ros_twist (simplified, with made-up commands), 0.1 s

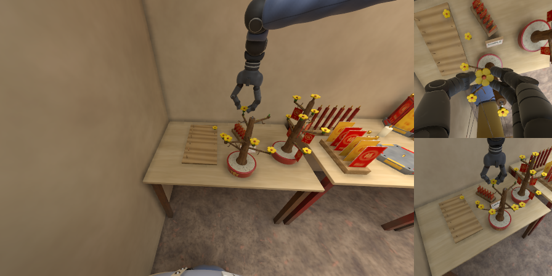R 775 -154 379, 0 -1 -100, -32 -95 0, 27, tips 0 -26 176, 15 24 178, -15 25 177. Base. Head 3 41. Camera 141 0 720, 75 4 -66, 5 -100 0

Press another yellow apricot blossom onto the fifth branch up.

twist: {linear: {x: 0.000, y: -0.003, z: -0.039}, angular: {x: 0.00, y: 0.00, z: 0.00}}
gripper: {position: 0.013}
thumb: {thumb_x: 0.000, thumb_y: 0.000, thumb_z: 0.000}
index: {index_x: 0.000, index_y: 0.000, index_z: 0.000}
middle: {middle_x: 0.000, middle_y: 0.000, middle_z: 0.000}
cmd_vel: {linear: {x: 0.000, y: 0.000}, angular: {z: 0.00}}
head: {pan: 0.00, tilt: 0.00}
